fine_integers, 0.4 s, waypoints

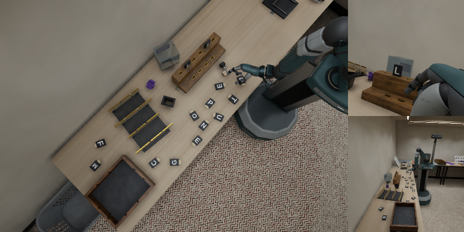R 334 -416 132, 60 -35 -72, -2 -91 42, 39, tips 15 9 124, 15 84 125, 6 43 74. Base. Camera 880 -398 1221, -15 -12 -98, -64 77 0
33422,-41645,13171,25760,1668,8681,3937,1494,942,12449,1544,8418,12538,631,4339,7418,0,0,0

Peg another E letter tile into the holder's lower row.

33409,-41649,13156,25756,1643,8663,3980,1508,979,12449,1547,8437,12539,633,4359,7309,12069,672,1117
